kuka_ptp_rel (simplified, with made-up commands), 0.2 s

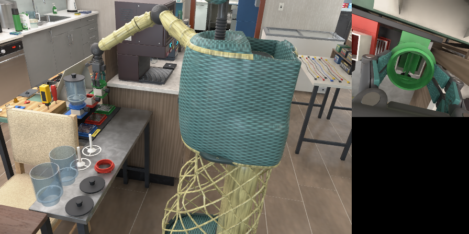R joints 121 51 21 75 -58 -55 9, 801 -646 228, 4 -5 -100, -9 -99 4, 85. Torso joints 729. Base. Camera 126 1157 952, 6 -88 -46, -99 -10 4

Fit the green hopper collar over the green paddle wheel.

PTP_REL {A1 -0.66, A2 -0.05, A3 0.05, A4 -0.13, A5 0.11, A6 0.53, A7 -0.40}
GRIP(75.3)
